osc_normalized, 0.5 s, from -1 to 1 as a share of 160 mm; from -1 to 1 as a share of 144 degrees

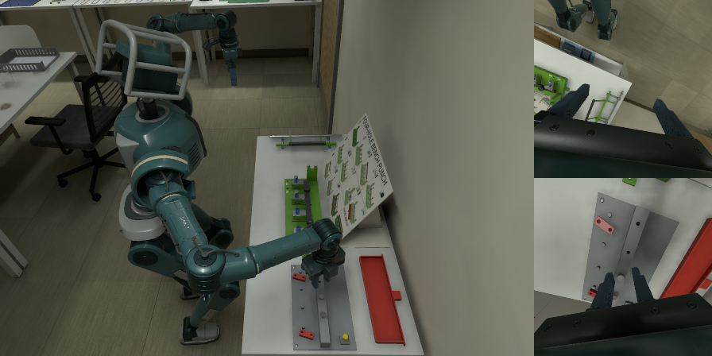R 438 -466 92, 0 1 -100, 95 31 0, 31. L 304 321 356, 0 0 -100, 0 100 0, 110. Base. Camera 217 -1004 1007, 11 73 -67, 98 -19 -4

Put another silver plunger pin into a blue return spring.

[-0.007, -0.135, -0.029, 0.000, 0.000, 0.000, 0.44, 0.000, 0.000, 0.000, 0.000, 0.000, 0.000, -1.00, 0.000, 0.000, 0.000]
